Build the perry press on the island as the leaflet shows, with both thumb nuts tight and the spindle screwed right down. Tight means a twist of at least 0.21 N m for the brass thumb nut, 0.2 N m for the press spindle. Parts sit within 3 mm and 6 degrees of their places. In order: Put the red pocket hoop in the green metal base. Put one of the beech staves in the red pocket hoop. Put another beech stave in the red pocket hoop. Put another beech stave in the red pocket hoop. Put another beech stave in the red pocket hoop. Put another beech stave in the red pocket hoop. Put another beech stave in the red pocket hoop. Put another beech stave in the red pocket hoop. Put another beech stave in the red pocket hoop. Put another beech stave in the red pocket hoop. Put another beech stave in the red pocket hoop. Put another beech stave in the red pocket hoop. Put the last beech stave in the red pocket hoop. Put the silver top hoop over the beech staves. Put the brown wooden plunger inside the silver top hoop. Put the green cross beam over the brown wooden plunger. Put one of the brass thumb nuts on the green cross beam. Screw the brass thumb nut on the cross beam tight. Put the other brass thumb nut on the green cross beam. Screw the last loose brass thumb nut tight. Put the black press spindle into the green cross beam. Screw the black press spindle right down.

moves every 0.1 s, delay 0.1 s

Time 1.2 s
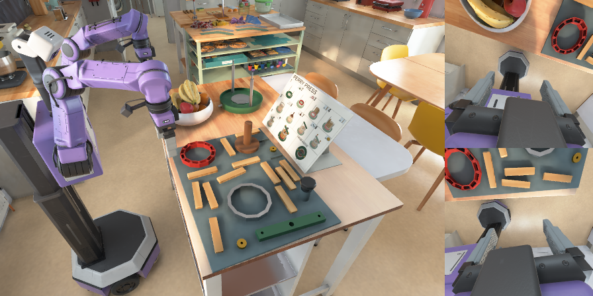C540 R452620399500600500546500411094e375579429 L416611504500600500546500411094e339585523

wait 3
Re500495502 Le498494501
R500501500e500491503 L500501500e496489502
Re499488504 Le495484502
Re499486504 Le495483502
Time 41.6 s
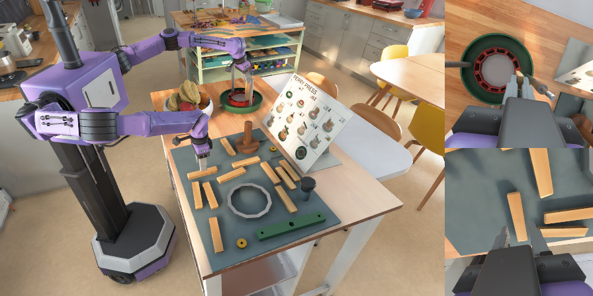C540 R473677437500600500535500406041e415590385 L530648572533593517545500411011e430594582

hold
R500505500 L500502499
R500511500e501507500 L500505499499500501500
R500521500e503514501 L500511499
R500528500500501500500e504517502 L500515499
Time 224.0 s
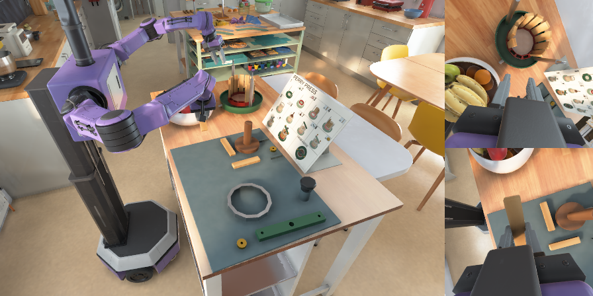C540 R473639472490588547597499523026e433588376 L492619567535593511585473454034e402586602

R490497574517504504500e524507530 L478500463490521490500
R490498568516503503500e522509529 L478500463490521491500
R492498559514503503500e519508527 L478499463490521491500
R495498541510502502500 L477499463490521490500
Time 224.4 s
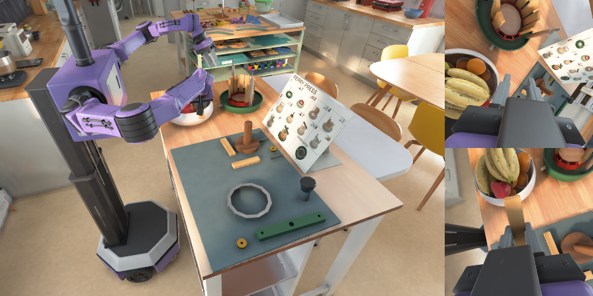C540 R470638496488577562598500519026e441589386 L485619555546588491568458439034e394591608

R496499525507501501500 L476499463490521490500
R498499511 L476499463490521490500
L476499463490521490500
L476498463490521490500
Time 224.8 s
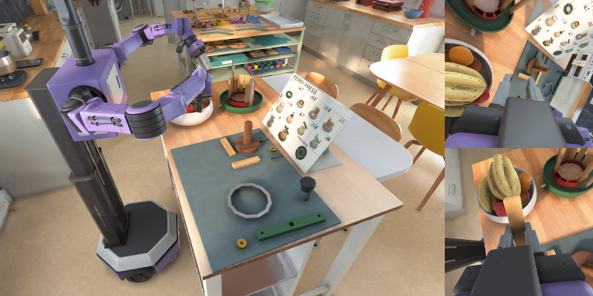C540 R468638507488571569598500518026e444591391 L477619543551580470546445431034e387595612

L476498463491521490500
L478499466491519491500
L481501469492516492500e493511503
R500500500 L487505475495511495500e499510501
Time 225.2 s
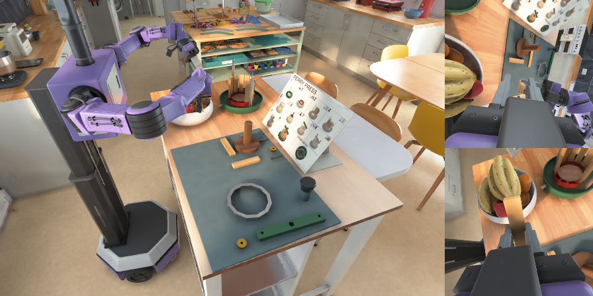C540 R468638507488571570598499518026e444591391 L469618531551570450522433429034e382599614

L493507481497507497500
L498506489
L500504495
hold
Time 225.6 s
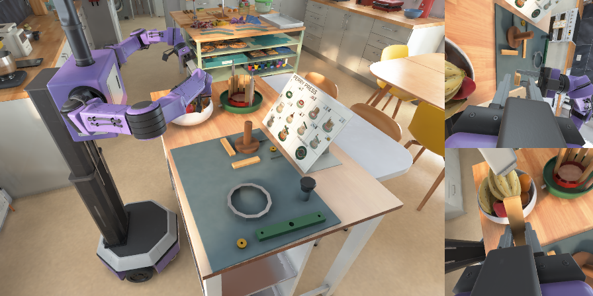C540 R468638507488571570598499518026e444591391 L466620524548565442512429430034e382602614

hold
hold
L501504496
L502508491
L503516484
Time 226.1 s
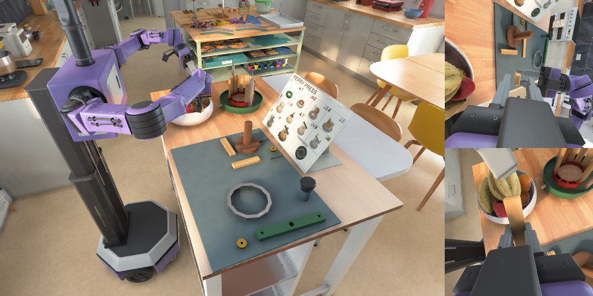C540 R468638508488571570598499518026e444591391 L466620523548565442512429430034e382602614

L503521479
L503520480
L502515485
hold
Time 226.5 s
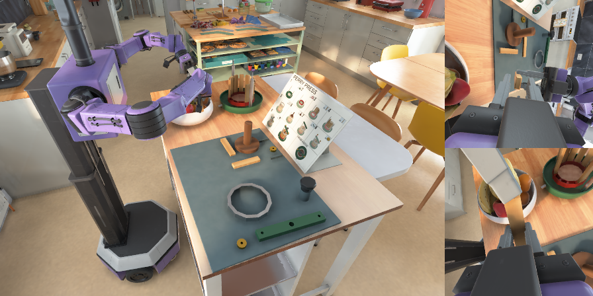C540 R468638507488571570598499518026e444591391 L467626517548565442512429430034e387602613

L500503497
hold
hold
hold
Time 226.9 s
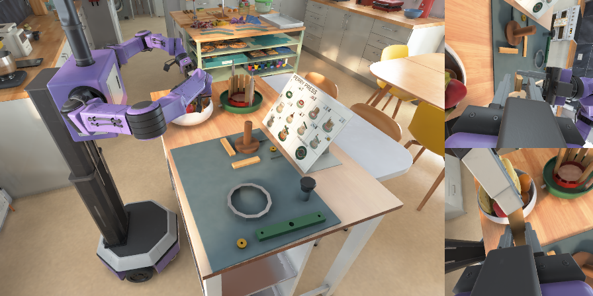C540 R468638508488571570598499518026e444591391 L467628515548565442512429430034e389603612

L500500500500500500466
hold
hold
hold
